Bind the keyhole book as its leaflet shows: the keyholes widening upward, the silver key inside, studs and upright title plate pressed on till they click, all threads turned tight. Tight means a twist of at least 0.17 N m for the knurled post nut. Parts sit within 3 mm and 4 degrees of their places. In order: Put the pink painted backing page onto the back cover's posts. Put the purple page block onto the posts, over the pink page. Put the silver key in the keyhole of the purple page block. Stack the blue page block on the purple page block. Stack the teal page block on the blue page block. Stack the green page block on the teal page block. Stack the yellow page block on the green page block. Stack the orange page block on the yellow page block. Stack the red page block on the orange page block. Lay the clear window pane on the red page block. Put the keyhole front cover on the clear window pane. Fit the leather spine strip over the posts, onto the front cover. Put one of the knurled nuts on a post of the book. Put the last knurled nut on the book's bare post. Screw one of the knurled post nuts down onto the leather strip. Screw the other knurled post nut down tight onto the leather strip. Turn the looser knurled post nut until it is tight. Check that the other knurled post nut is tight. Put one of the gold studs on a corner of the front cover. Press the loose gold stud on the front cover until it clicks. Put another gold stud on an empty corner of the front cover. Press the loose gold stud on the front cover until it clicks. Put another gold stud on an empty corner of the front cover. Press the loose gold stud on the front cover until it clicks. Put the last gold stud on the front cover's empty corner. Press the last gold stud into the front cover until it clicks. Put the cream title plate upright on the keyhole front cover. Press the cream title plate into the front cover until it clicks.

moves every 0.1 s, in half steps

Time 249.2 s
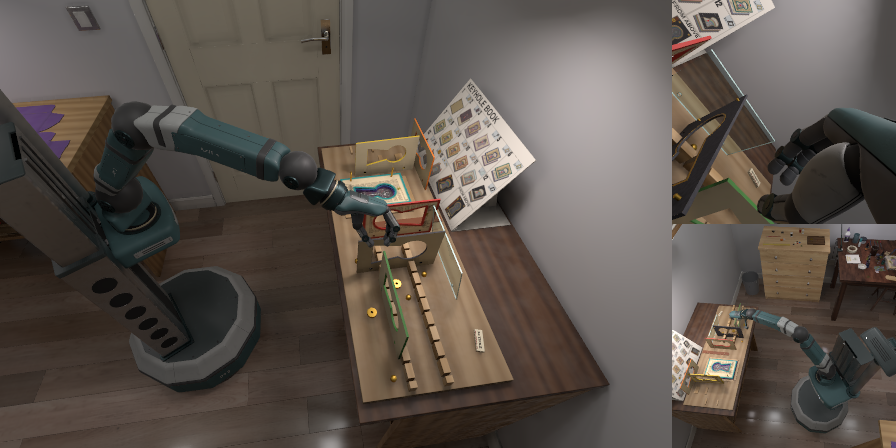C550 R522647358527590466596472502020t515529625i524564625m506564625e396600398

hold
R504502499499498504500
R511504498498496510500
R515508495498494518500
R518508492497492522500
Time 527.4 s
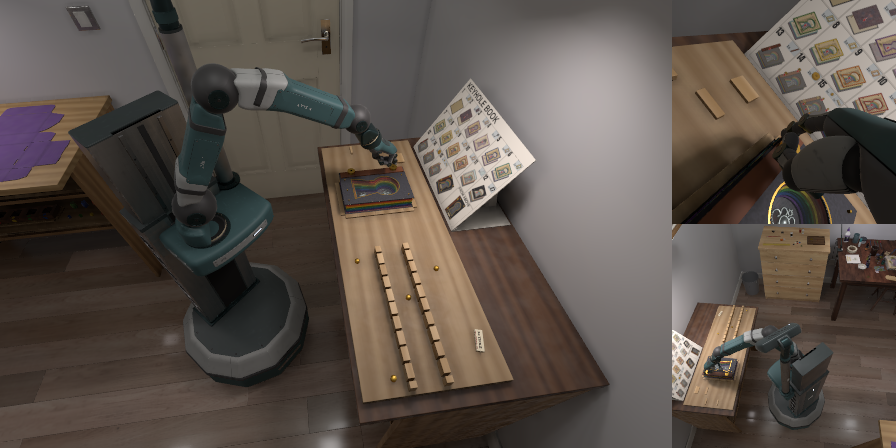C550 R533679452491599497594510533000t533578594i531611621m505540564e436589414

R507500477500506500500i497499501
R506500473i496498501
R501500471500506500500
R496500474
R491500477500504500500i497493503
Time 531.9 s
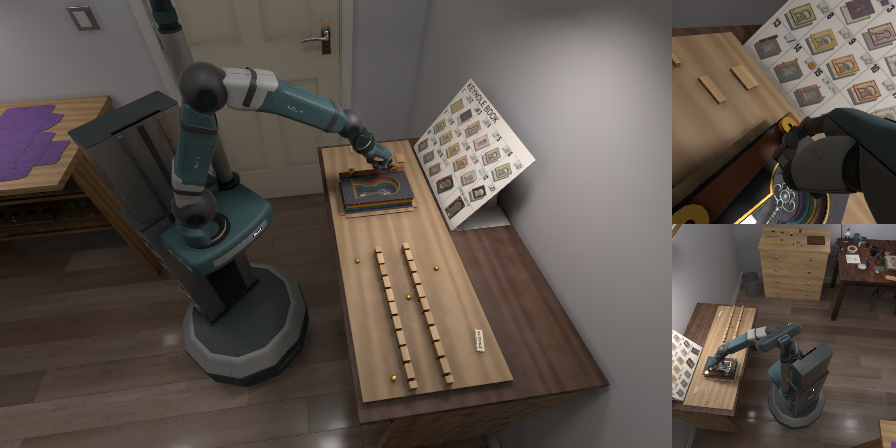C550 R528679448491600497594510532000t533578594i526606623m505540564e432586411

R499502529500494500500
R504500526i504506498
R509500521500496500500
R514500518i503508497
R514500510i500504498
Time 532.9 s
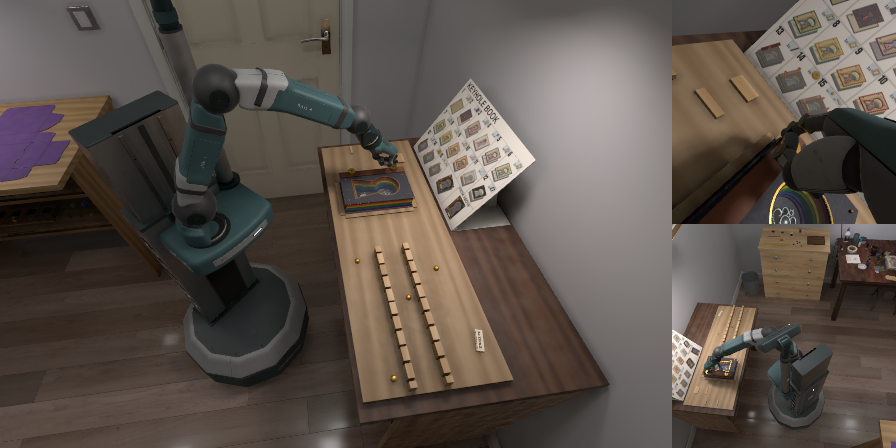C550 R534680452490599497594510533000t533578594i531611621m505540564e437589414

R508500475500504500500i497498501
R505500472500506500500i496497501
R499500471i495495502
R492500473500506500500
R489500479i497493503
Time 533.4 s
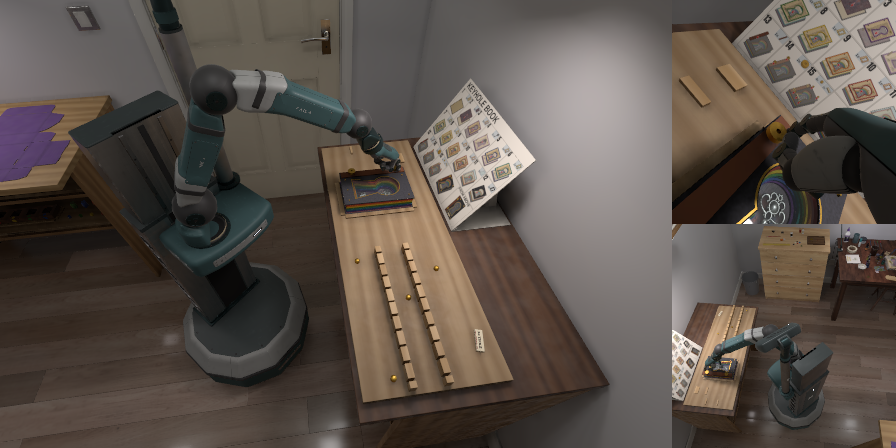C550 R534680446490600497595510529000t533578594i527612621m505540564e436588412

R487500485i499492503
R487500493i501498501
R486498497i502501499
R485500503500498500500i502503499
R484500508
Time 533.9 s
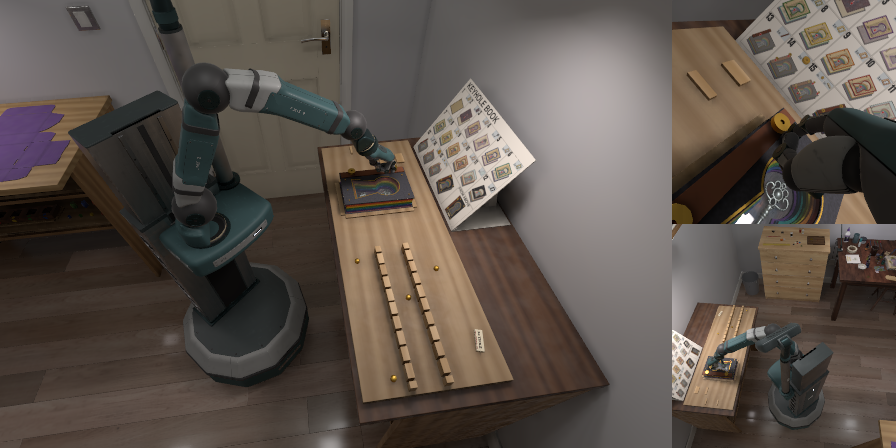C550 R530680445491600497595510530000t533578594i527609622m505540564e433587411

R487500513500496500500
R490500518i502501500
R494500515500496500500i503501499
R497500512
Ri504503498
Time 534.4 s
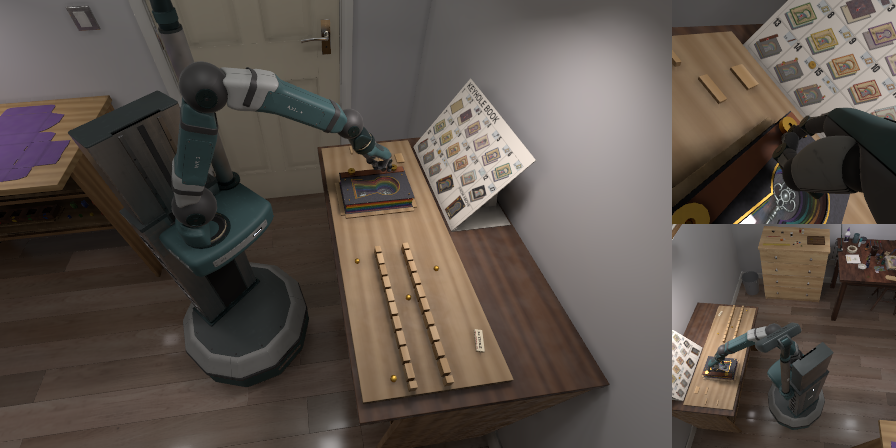C550 R528680447491600497594510531000t533578594i527607622m505540564e432586411

Ri504504499
Ri504505498
hold
R501500506i503506498
R501500515500498500500i502505498
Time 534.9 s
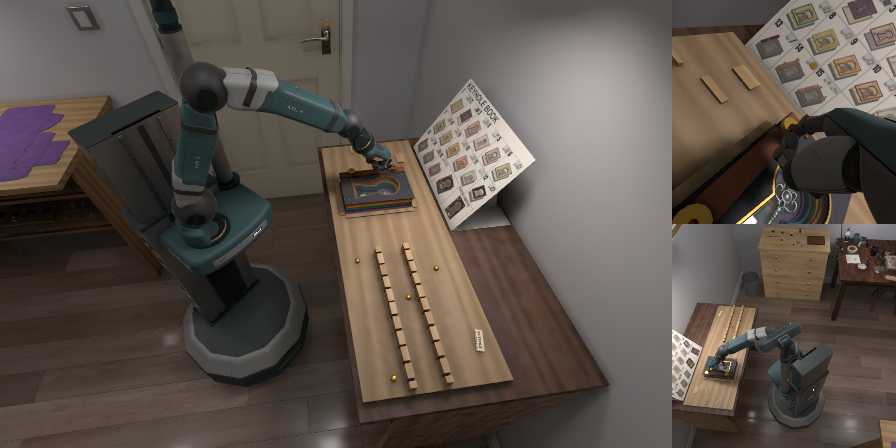C550 R528680448491600497594510532000t533578594i529607622m505540564e432586411

R501500521500496500500i503506498
R505500524500496500500i503508497
R507500522500496500500
R512498519i501509496
R514498511
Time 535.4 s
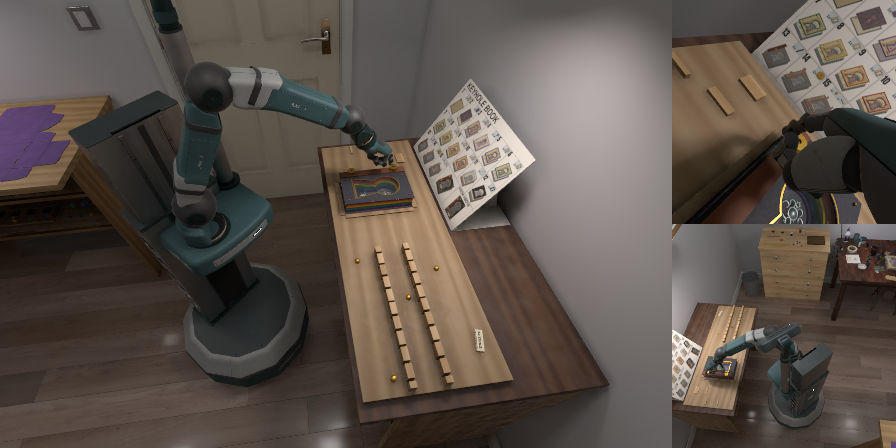C550 R530680453490599497593510534000t533578594i532615619m505540564e434587413

R513500505i498497501
R515500499i497495502
R514500495
R513500491500502500500i498498501
R512500484500504500500i498498501
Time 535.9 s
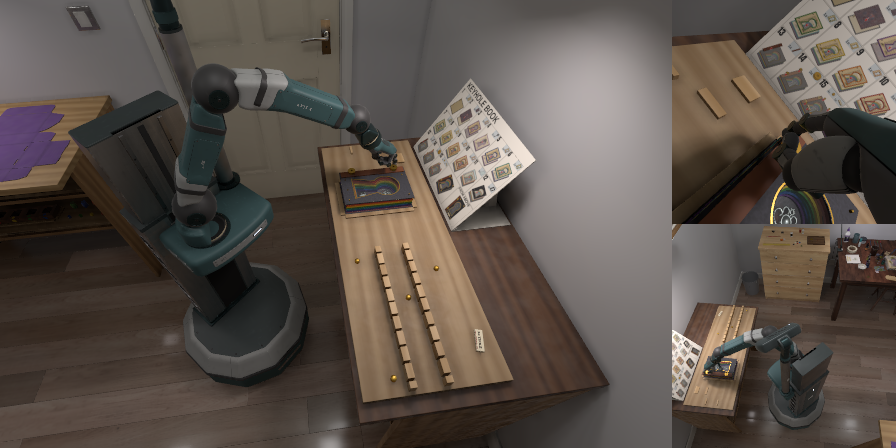C550 R533680452490599496594510534000t533578594i531612620m505540564e436589414

R509500478500506500500
R506500473500506500500i497497502
R503500472500506500500i496495502
R496500472i495494503
R491500475500504500500i496493503
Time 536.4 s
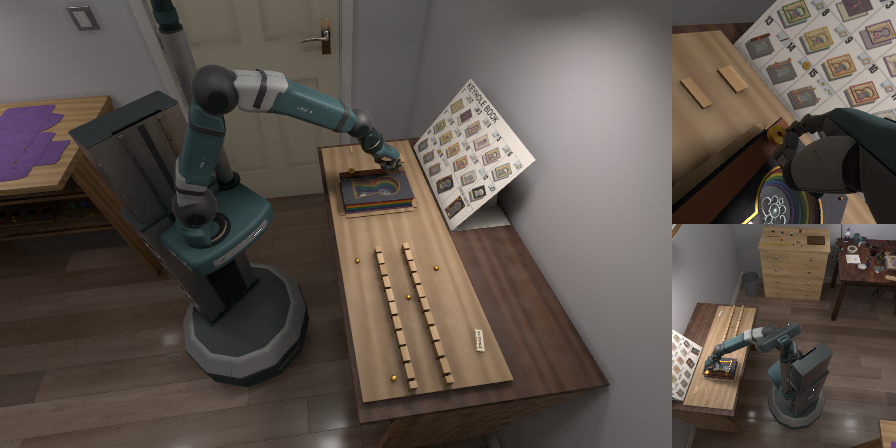C550 R534680447490599497595510530000t533578594i528614620m505540564e436589412

R488500481i498492503
R486500489500502500500
R485500494i502500500
R486500499i502502499
R485500505500498500500
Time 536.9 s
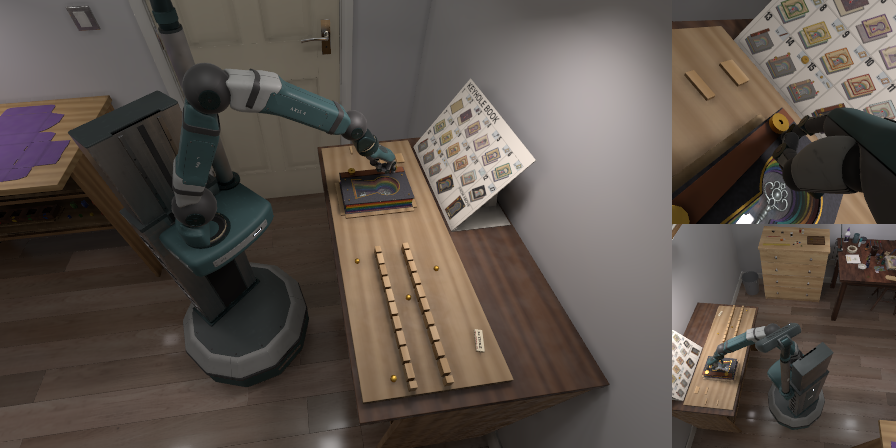C550 R531680445491600497595510529000t533578594i528609622m505540564e433587411

R487500509500496500500i501502499
R489500514500496500500
R489500520500496500500
R494500525500494500500i503502499
R497500528500494500500i504503499
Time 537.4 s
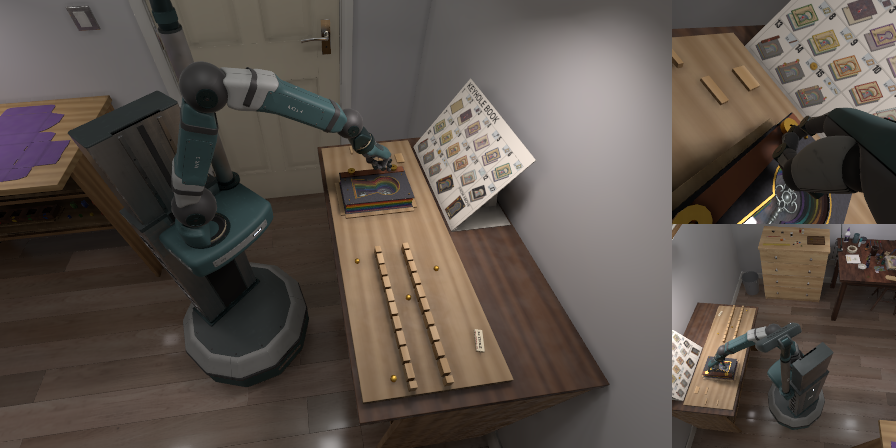C550 R528680448491600497594510532000t533578594i527606623m505540564e432587411

R502500527500494500500i504504499
R507500524i504506498
R512500519i504507498
R513500513500498500500i501505498
R513500507i499501499
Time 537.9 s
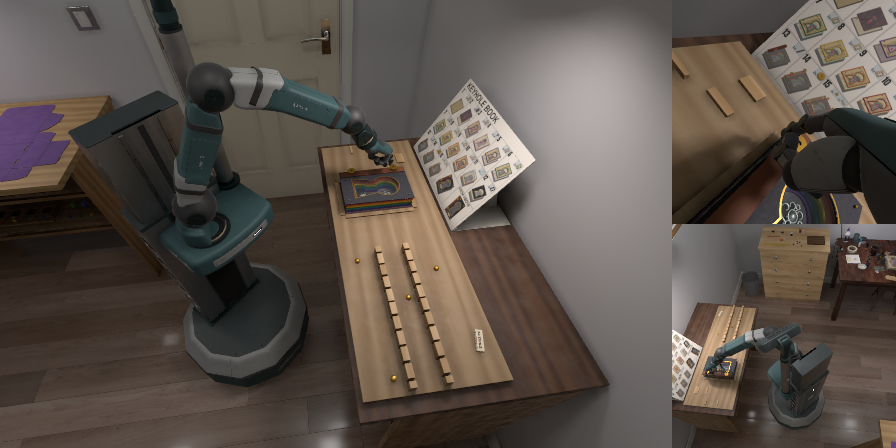C550 R530680453491600496593510535000t533578594i531611621m505540564e434588413

R514498501500500500500i498499500
R514500493500502500500
R513500489500504500500
R512500484500504500500i498499501
R511500478500504500500
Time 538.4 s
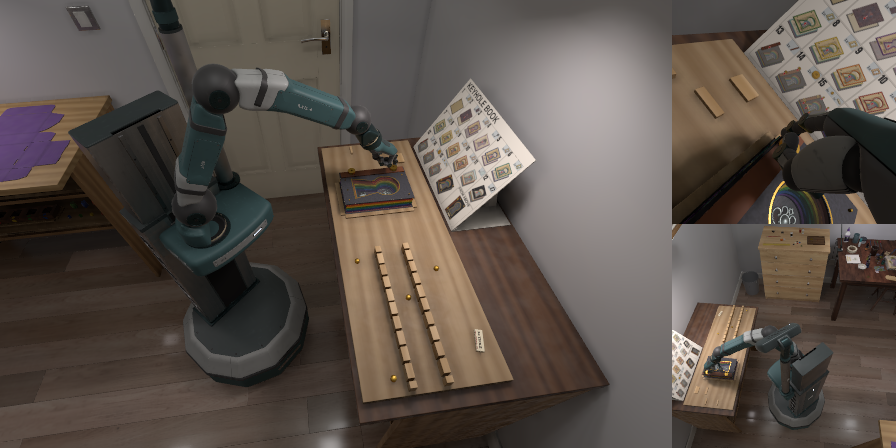C550 R534680452491599496594510533000t533578594i532612620m505540564e437589414

R506500473500506500500i496498501
R503500472500506500500
R496500472500506500500i495495502
R491500475i496493503
R488500481500504500500i498492503
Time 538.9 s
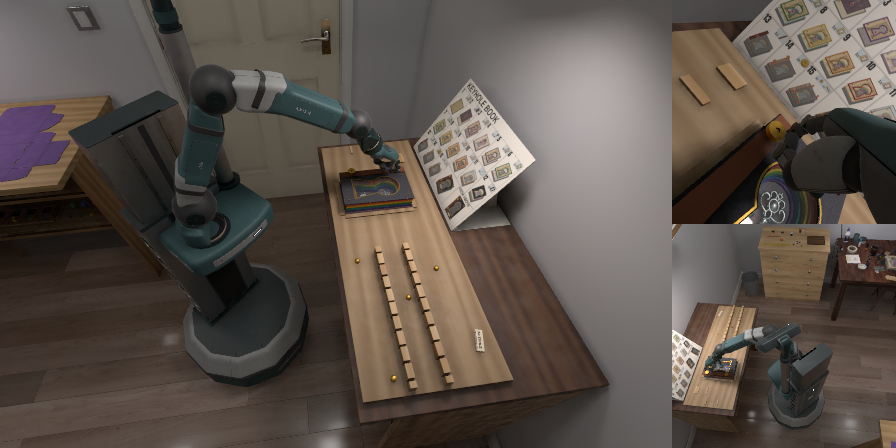C550 R533680446491600497595510529000t533578594i526611621m505540564e436588412

R487500487i500493503
R487500495500500500500i502499500
R486500499i502502499
R485500505500498500500
R486500509500496500500
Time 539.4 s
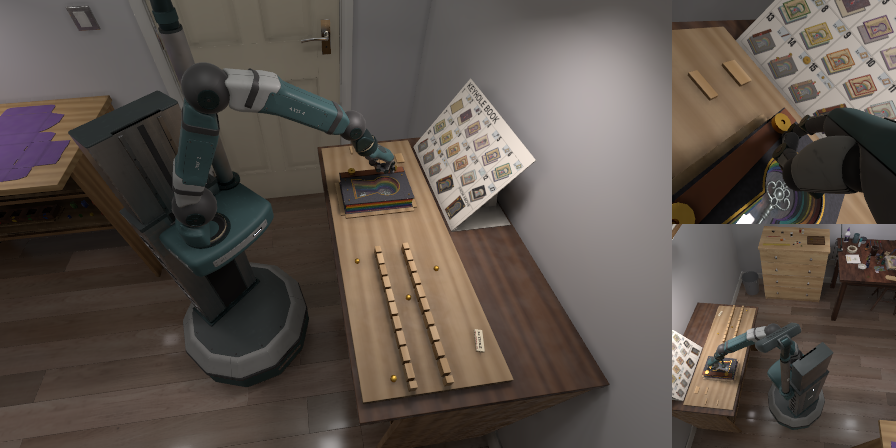C550 R530680445491600497595510530000t533578594i527609622m505540564e433587411

R488500516
R491500519500496500500i502501500
Ri503502499
R498500510i504503499
Ri505504498
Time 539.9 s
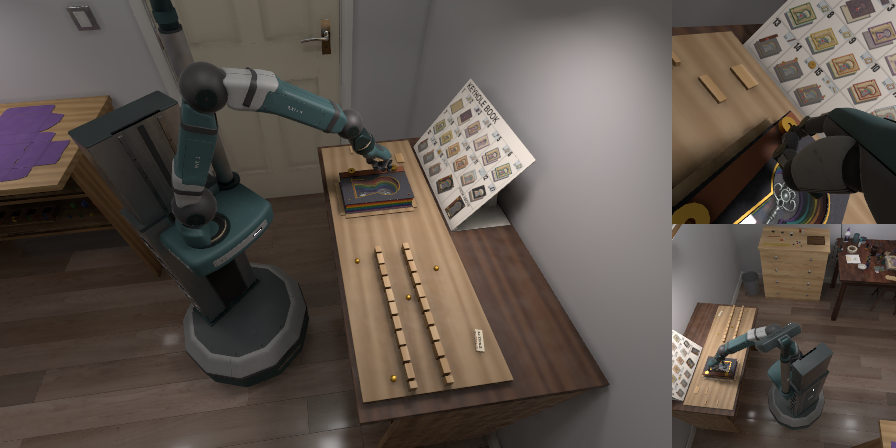C550 R528680447491600497595510531000t533578594i527607622m505540564e432586411

Ri505505498
hold
Ri503506498
R501500506500498500500
R500500516500496500500i502507497
R503500523
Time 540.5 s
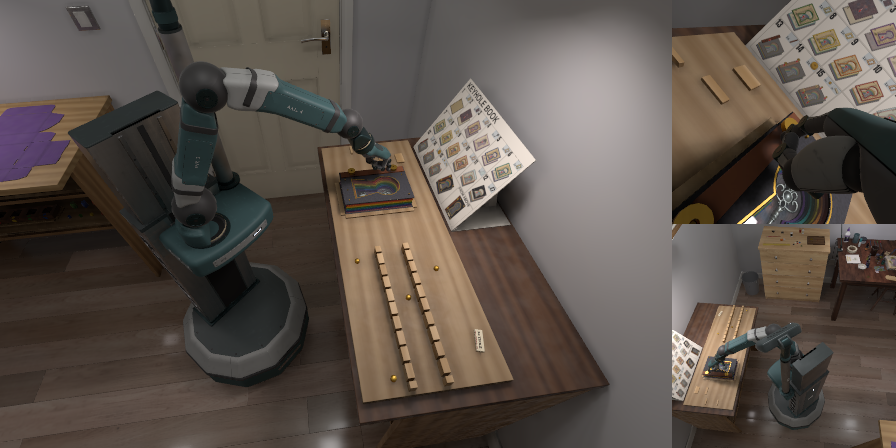C550 R528680448491600497594510532000t533578594i529607623m505540564e432587412

R507500524500496500500
R509500523500496500500i503510496
R512498517i501510496
R514498510i500506498
R514500503i498497501
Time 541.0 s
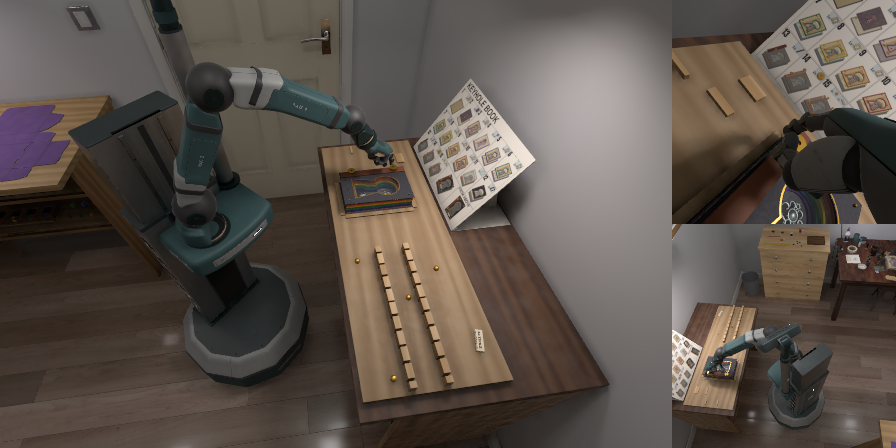C550 R530680453490599497593510534000t533578594i531616619m505540564e434588413

R515500499i498494502
R514500495500502500500i498495502
R513500489
R512500482500504500500i498498501
R509500478500506500500i497497501
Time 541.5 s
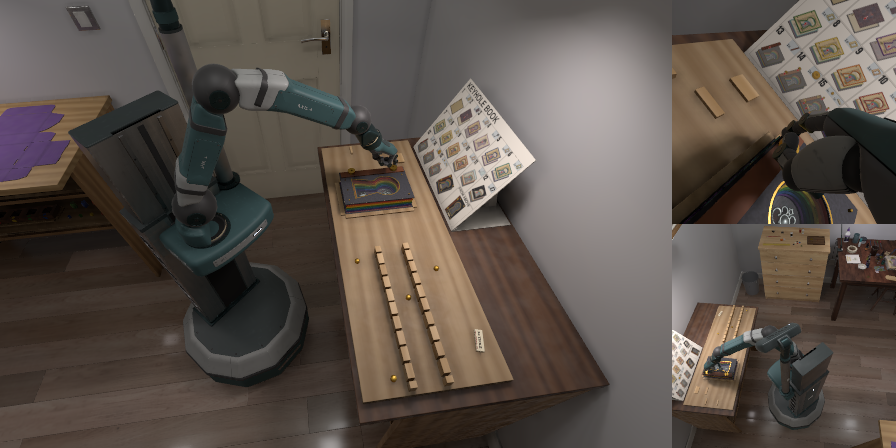C550 R534680452490599496594510533000t533578594i531612620m505540564e437589414

R504500474i496497502
R501500471500506500500
R496500472i495494503
R491500475500504500500i496490504
R488502481
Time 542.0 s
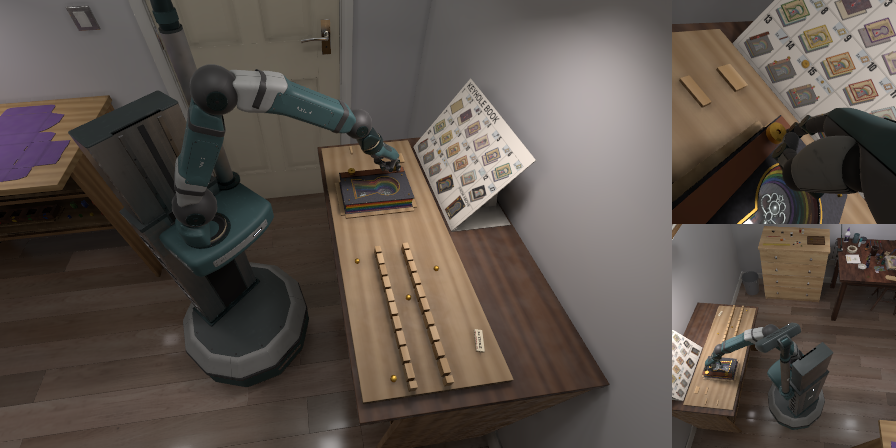C550 R534680446491600497595510529000t533578594i527611621m505540564e436588412

R486500489
R487500495i502500500
R485498501i502503499
R484500506500498500500i502503498
R487500511500496500500
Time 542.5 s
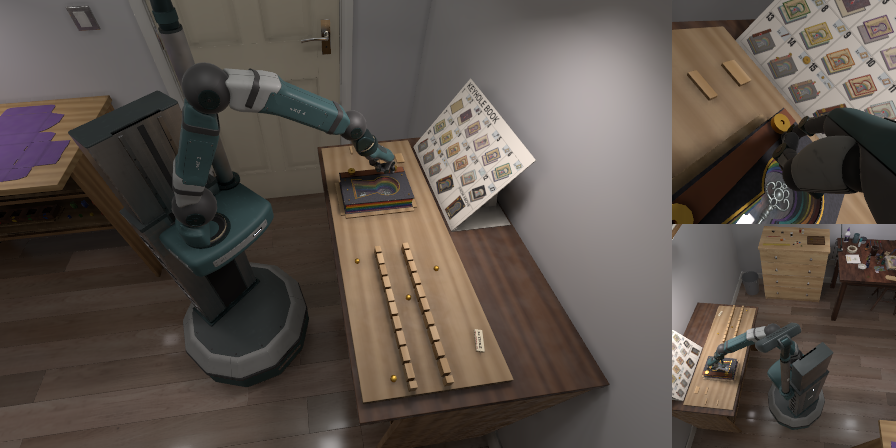C550 R530680445491600497595510530000t533578594i527609622m505540564e433587411

R488500516i502501499
R490498516500496500500
R495498513i503500500
R497500512i504501500
hold
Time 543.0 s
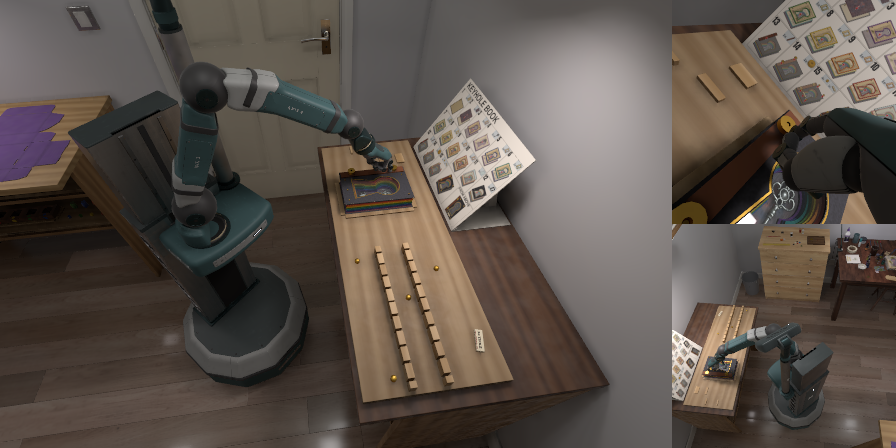C550 R528680447491600497595510531000t533578594i525607622m505540564e432586411

Ri505503499
Ri506504499
hold
R499500514500496500500i507505498
R501500523i506504498
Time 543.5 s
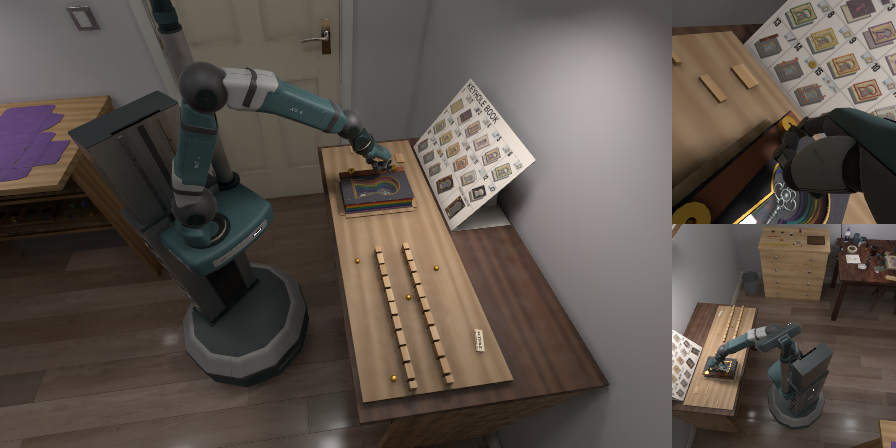C550 R528680447491600497594510531000t533578594i528607623m505540564e432586411

R504500528500494500500
R506500526
R509500523500496500500
R511500515i499503499
R513500507i497500500
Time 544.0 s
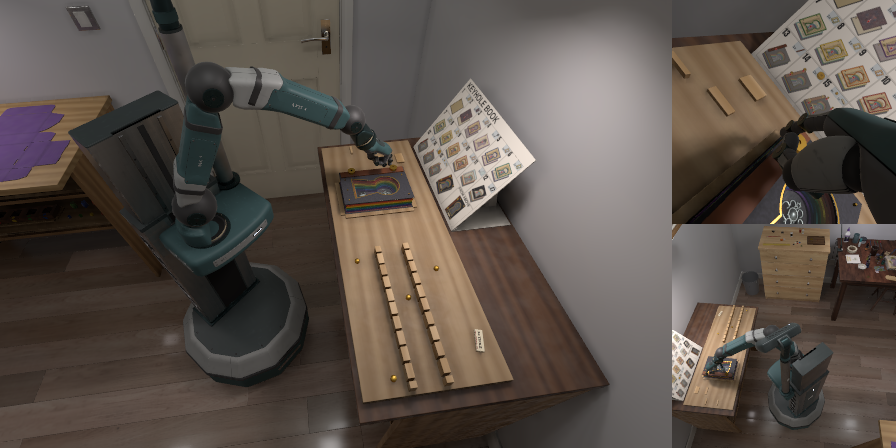C550 R530680453491600497593510534000t533578594i533611621m505540564e434588413

R514500503i496499500
R515500497500502500500
R514500491i499499500
R512498484500504500500
R511498478i498500500
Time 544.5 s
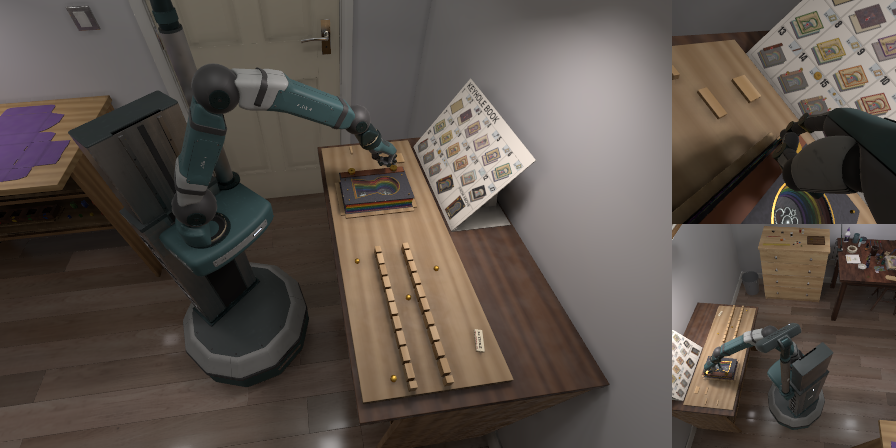C550 R533680452490599496594510533000t533578594i532609621m505540564e437589414

R508500473500506500500
R507500469i494500501
R502498467500508498500i492499501
R498498467i491498502
R493500470500506500500i491496503
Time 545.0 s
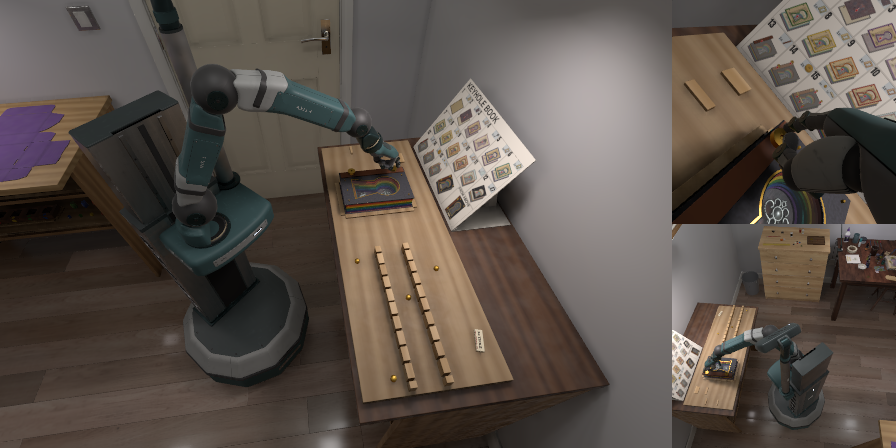C550 R534680448491600497595509531000t533578594i530617618m505540564e436588412

R489500477i495492504
R486500489i499494502
R484500496i502498500
R485500503500500500500i503500499
R486500509500498500500
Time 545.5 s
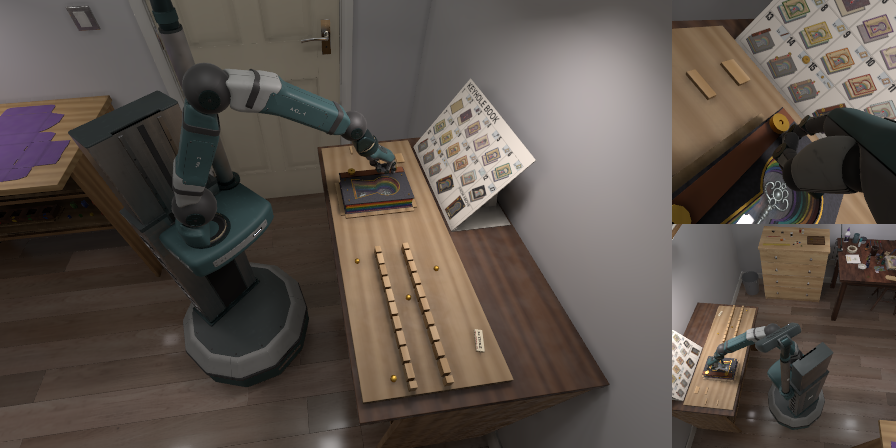C550 R530680445491600497595510529000t533578594i527609621m505540564e433587411

R489500514500496500500
R490500518i503500500
R492498515500496500500i503500501
Ri506499501
Ri507500500
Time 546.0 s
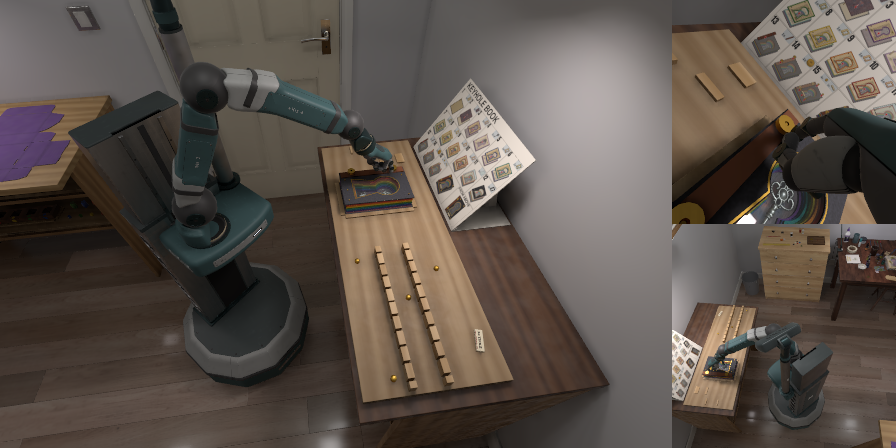C550 R529680446491600497595510530000t533578594i524609622m505540564e432586411

Ri508500500
hold
R495500503500498500500i509500499
R496496493500500500500i507501499
R496480493500500500500i507500499
R493462494500500500500i499500500
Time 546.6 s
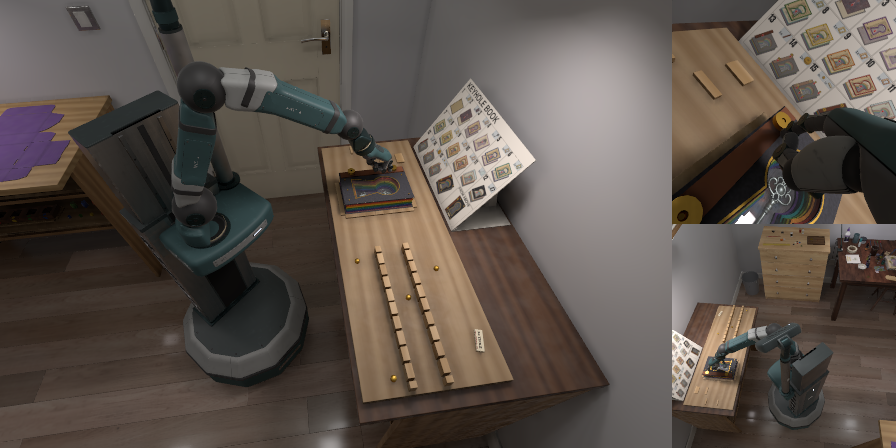C550 R528678445491600497595510530000t533578594i532610621m505540564e431586410

R468462495500498500500i497500500
R435474497500496500500
R408486497500494500500
R396494496500494502500
R392498495500492502500
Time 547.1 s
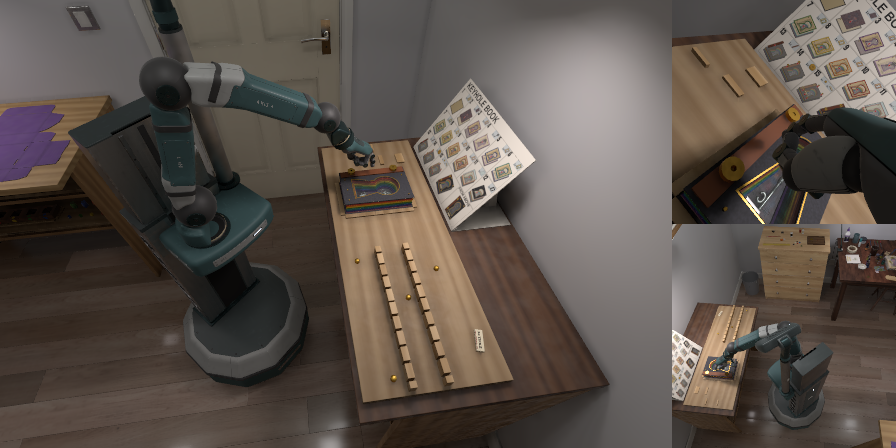C550 R511672443491600497594509533000t533578594i529610621m505540564e413581405

R397498492500492502500
R417500493
R442500494500496502500
R467500498
hold
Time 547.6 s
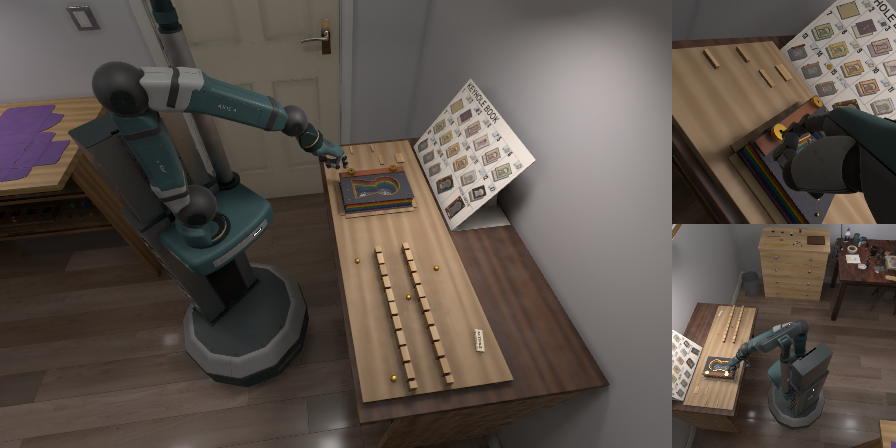C550 R492672441491600496592509537000t533578594i529610621m505540564e397580399

hold
hold
hold
R500518500
R500534500
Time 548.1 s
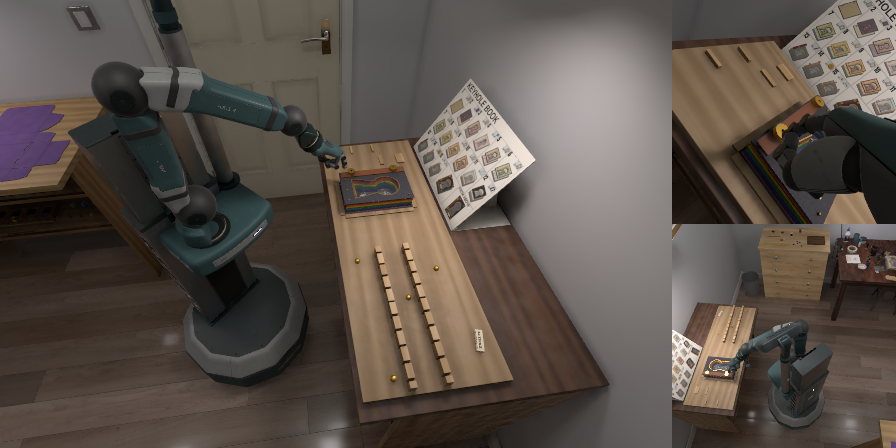C550 R491673441491599496592510537000t533578594i529610621m505540564e397580400

R500534500
R501526502
R509514513500498498500
R517506523500496500500
R515502524500496500500
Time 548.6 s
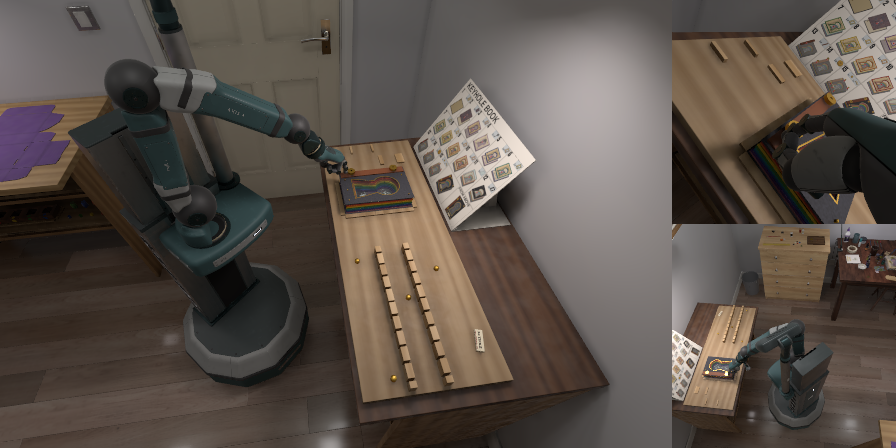C550 R493679444491599496592510539000t533578594i528607622m505540564e403580402

R511500521500496500500i500502499
R510500517i500504499
R511498513500498500500i500506499
R513498507i500505499
R514500503
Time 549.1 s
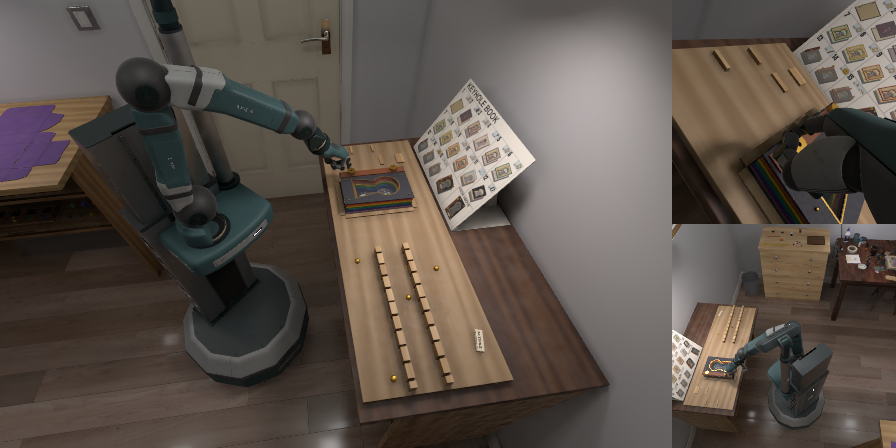C550 R496679448491599496591510541000t533578594i529611621m505540564e407580404

R515500497500504498500i500501499
R514500491
R511500486500504500500i500499500
R510500482500506500500i499498501
R507500477500506500500i497497501
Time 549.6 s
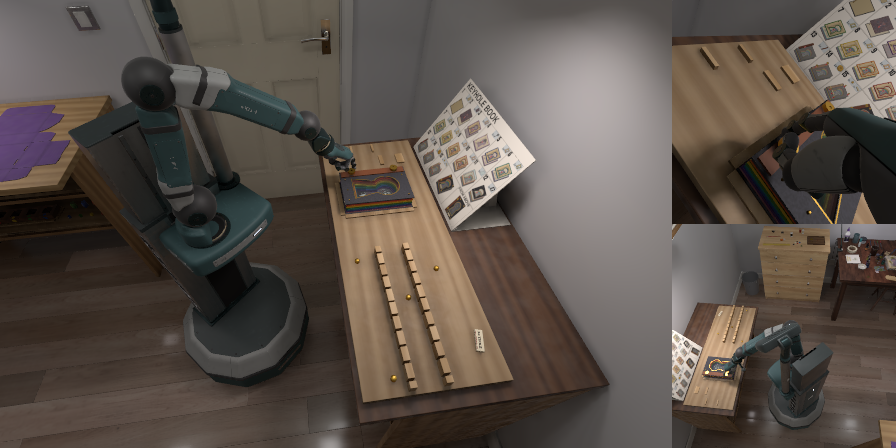C550 R500679446491600496592510538000t533578594i532613620m505540564e409581404

R505500472500508500500i496496502
R500500473
R496500474500506500500i496494502
R491500479i497493503
R487500485i499493503
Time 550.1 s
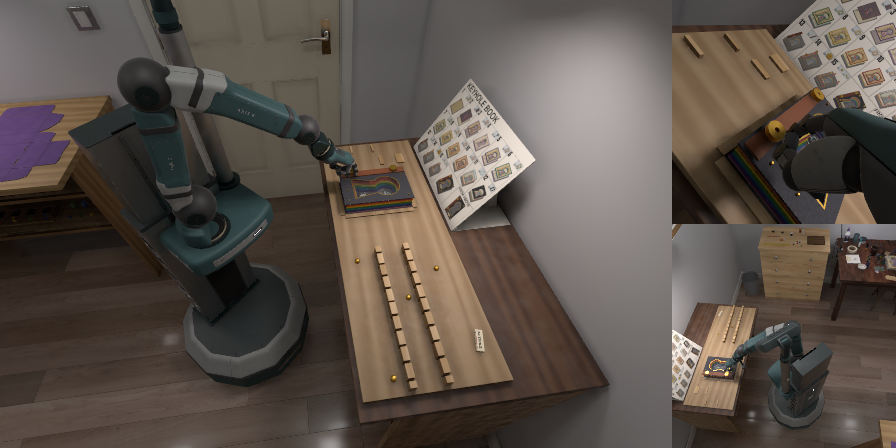C550 R499679441491600497594510534000t533578594i527610621m505540564e407580403

R485500492i501499501
R484500496i502501499
R485500503500498500500i502502499
R486500507500496500500i501502499
R489500514500496500500
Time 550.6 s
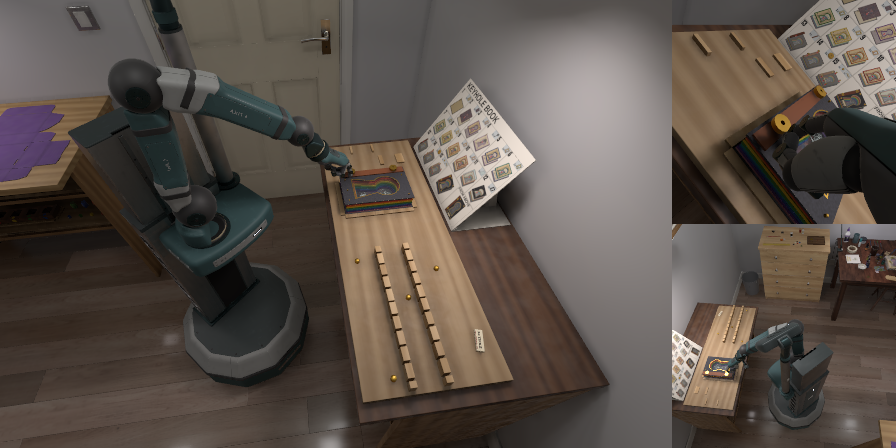C550 R496679440491600497593509535000t533578594i527609622m505540564e403580402

R487500520500494502500
R491500522500492502500
R495502528500492500500i506502499
R501502529500494500500i505505498
R504500526500494500500i505506498
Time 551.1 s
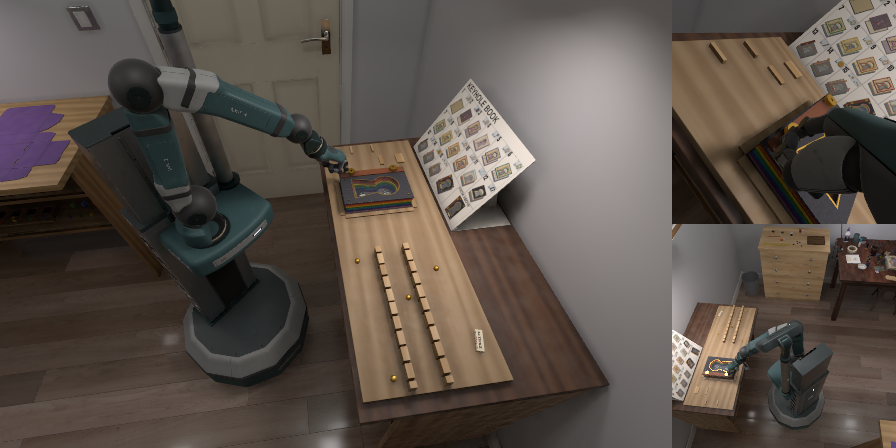C550 R494680445491600496592510539000t533578594i527603623m505540564e404580402

R509500521i504507498
R512500517i503508497
R514500510i499503499
R514500503i498500500
R515500497500502500500
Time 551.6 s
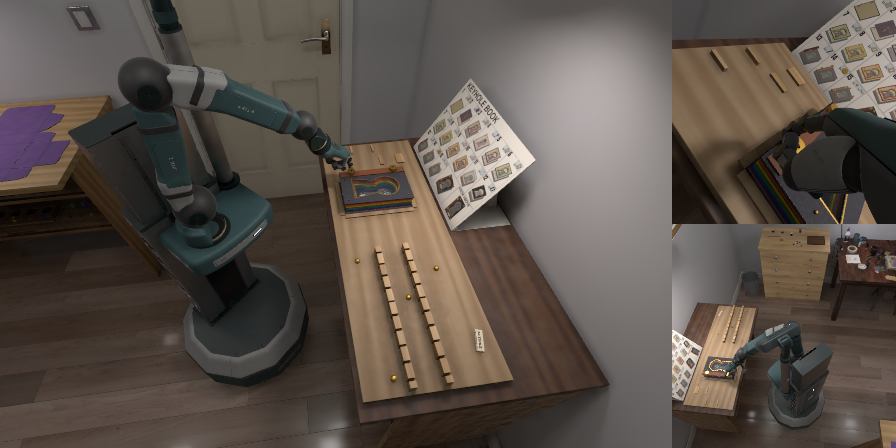C550 R497680448491599496591510540000t533578594i530612621m505540564e407581404

R514498491500504500500i499498501
R511498486500504500500
R510500482500506500500i498498501
R507500477500506500500i497499500
R504500474500506500500i496498501
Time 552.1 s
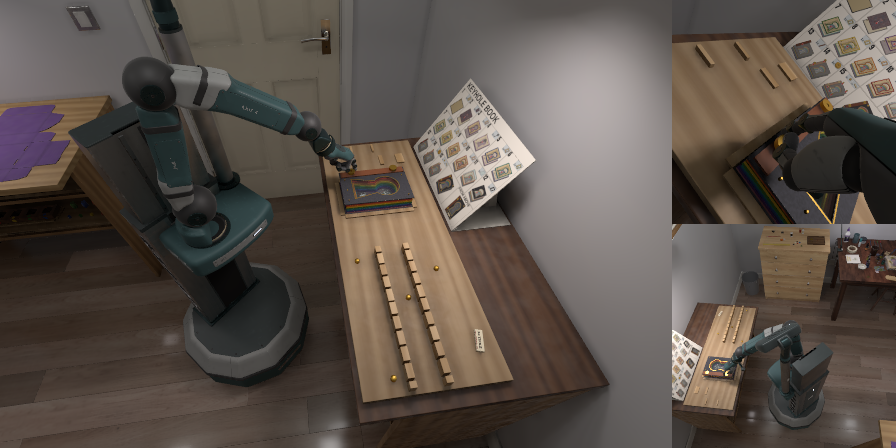C550 R500679445490599496592510537000t533578594i532613620m505540564e409581404

R498500473500506500500i495496502
R496500474500506500500i496494502
R491502479
R487500485500502500500i499494502
R487500493i501499501
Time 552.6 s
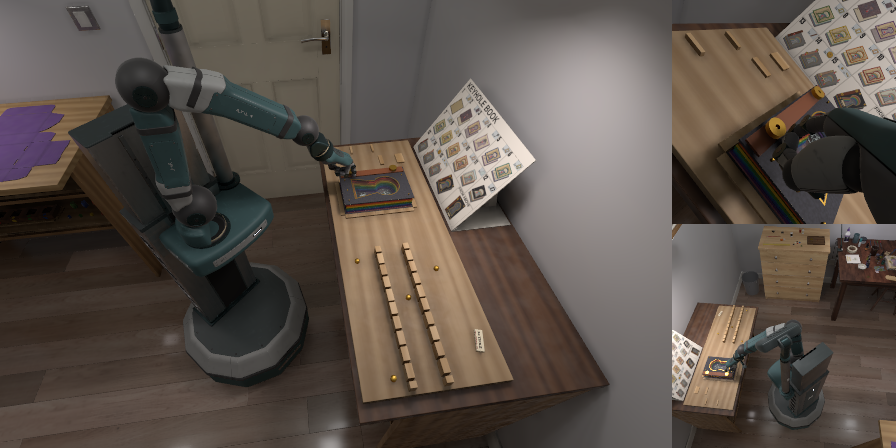C550 R499679440491600497594510533000t533578594i527608622m505540564e406580403

R486500497i502501500
R485500503500498500500
R486500507500496500500
R487500513500494500500
R488500518500494500500i503501500
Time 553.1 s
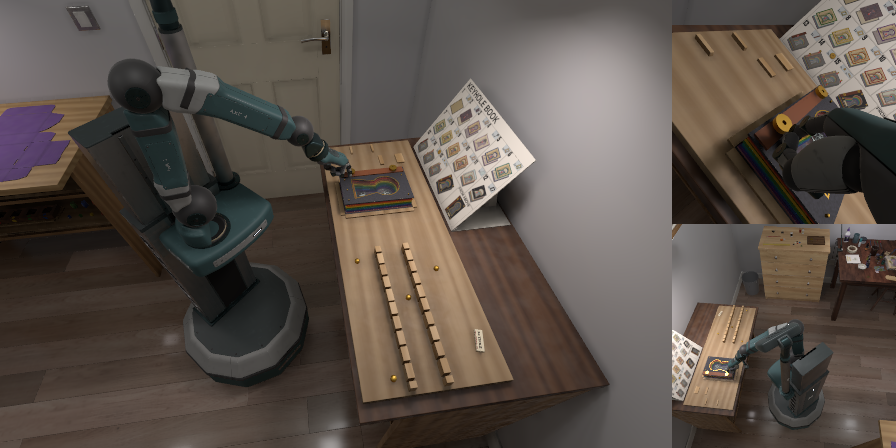C550 R495680441491600497593510535000t533578594i525609622m505540564e403580402

R492500515i503501499
Ri504503499
Ri505504498
hold
Ri506506498
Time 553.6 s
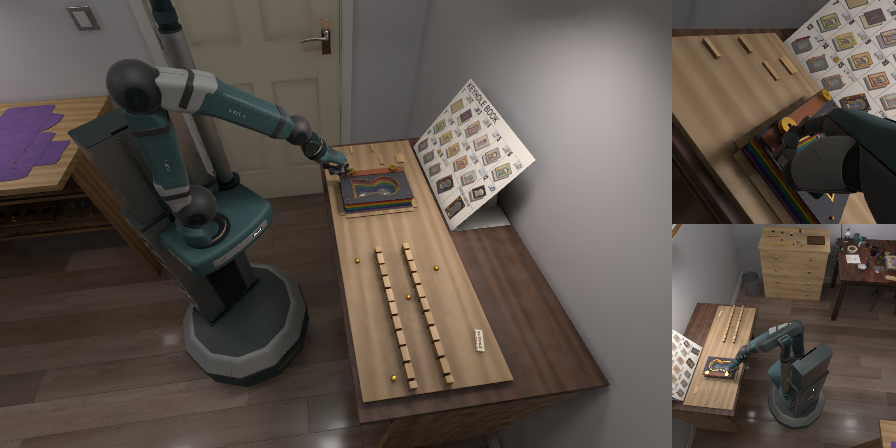C550 R494680442491600497593510536000t533578594i527606623m505540564e403580402

Ri505506497
R500500508500498500500i504508497
R500500516500496500500
R501498523500494500500i503508497
R504498526500494500500i504510496
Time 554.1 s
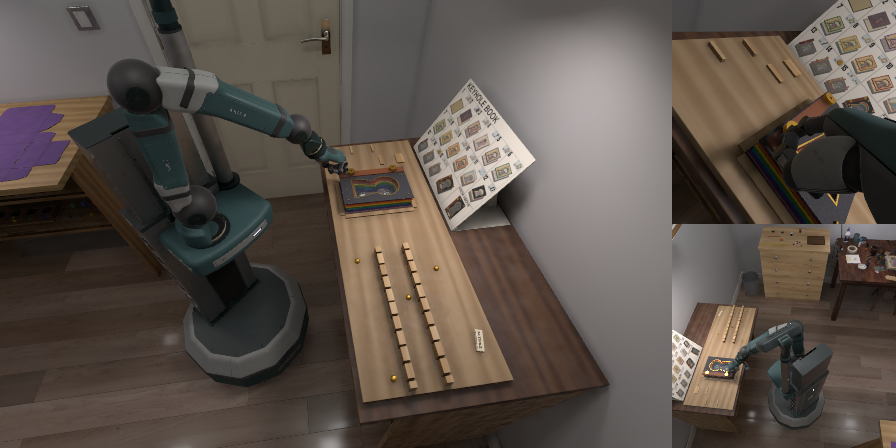C550 R494680444491600496592510538000t533578594i529605623m505540564e403580402

R509500523500494500500
R512500517i501510496
R514500511i498502499
R513500505i497496502
R514500501500502500500i497494502
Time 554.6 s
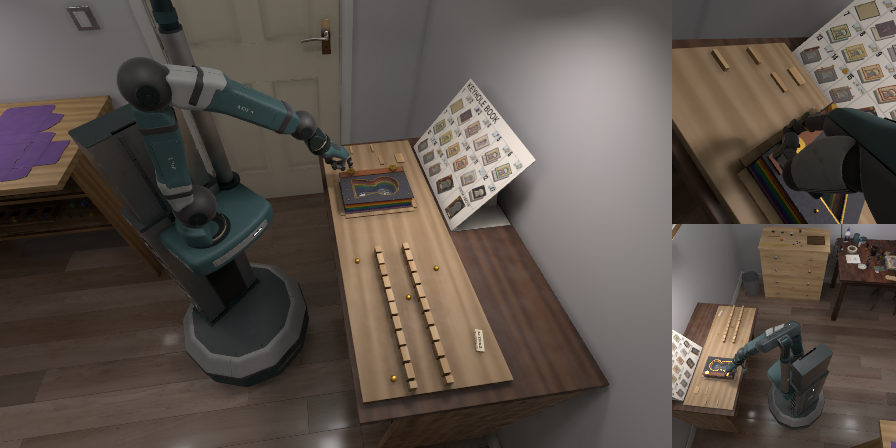C550 R497680448491599496591510541000t533578594i531614620m505540564e407580404

R514500495i498496502
R513500489500504500500
R512500484500506500500
R509500480500506500500i498498501
R506500477500506500500i497497501
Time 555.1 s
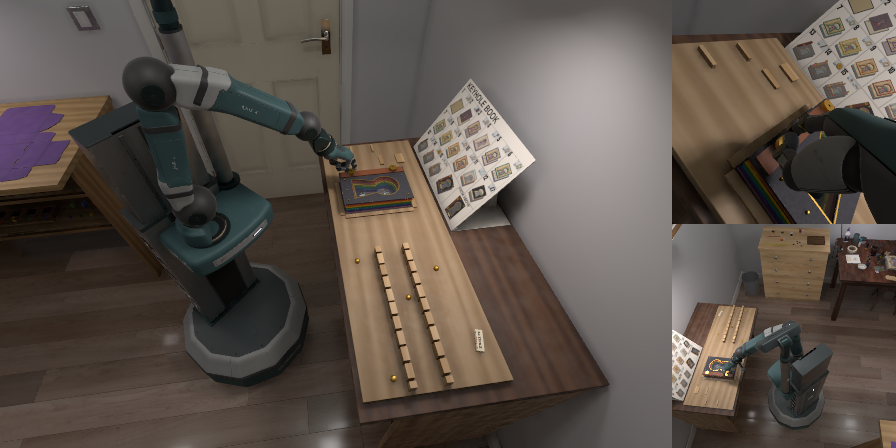C550 R500680446491599496592510538000t533578594i531613620m505540564e409581404

R502500474500506500500i496497501
R498500475500506500500i496495502
R493500478i497493503
R490500483500502500500i499493503
R488500489500502500500i500495501
